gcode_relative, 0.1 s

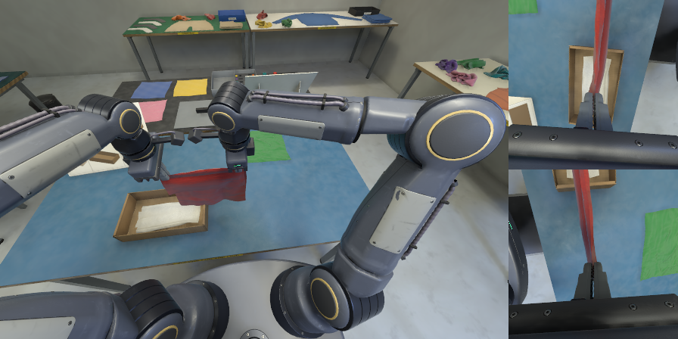R 384 -5 324, 17 0 -99, 99 0 17, 2. L 384 204 321, 16 0 -99, -99 0 -16, 2. Base. Camera 47 -9 735, 62 -8 -78, -13 -99 0

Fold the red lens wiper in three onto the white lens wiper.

T1 G91 G1 X-1.0 Y13.4 Z0.4 A0.0 B0.0 C0.0 S0.0
T2 G91 G1 X-0.7 Y13.8 Z0.2 A0.0 B0.0 C0.0 S1.2
